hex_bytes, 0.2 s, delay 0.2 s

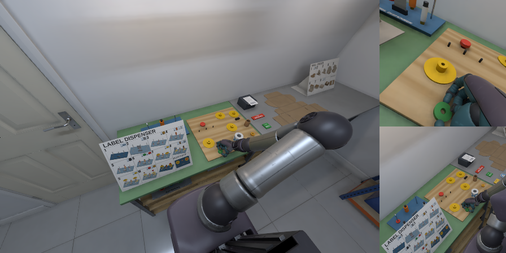R 204 759 446, -25 96 -11, -42 0 91, 18, tips 17 22 106, 17 67 108, 7 44 74, -10 40 66, -21 39 59. Base. Camera 764, 0 75 67, 100 0 0

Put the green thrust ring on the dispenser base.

84E84677A80A8027E6FD080680C7FF8057F48038008017E98007FF7E8800800800800800800
